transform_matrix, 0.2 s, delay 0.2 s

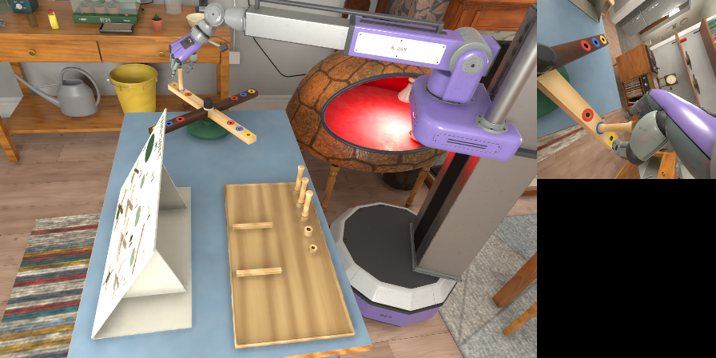R 962 97 149, 32 -22 -92, 55 83 -1, 21, tips 15 21 122, 15 79 123, 7 34 80, -8 29 74, -18 31 66. Camera 427 1177 730, 13 -73 -67, -97 -24 8
matrix: -0.767 0.555 0.322 0.962 0.508 0.832 -0.223 0.097 -0.391 -0.008 -0.920 0.149; gripper: 0.021; thumb: 0.015 0.021 0.122; index: 0.015 0.079 0.123; middle: 0.007 0.034 0.080; ring: -0.008 0.029 0.074; little: -0.018 0.031 0.066

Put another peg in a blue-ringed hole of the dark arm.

matrix: -0.767 0.555 0.322 0.949 0.508 0.832 -0.223 0.109 -0.391 -0.008 -0.920 0.186; index: 0.015 0.075 0.123; middle: 0.006 0.036 0.087; ring: -0.008 0.031 0.078; little: -0.018 0.033 0.071
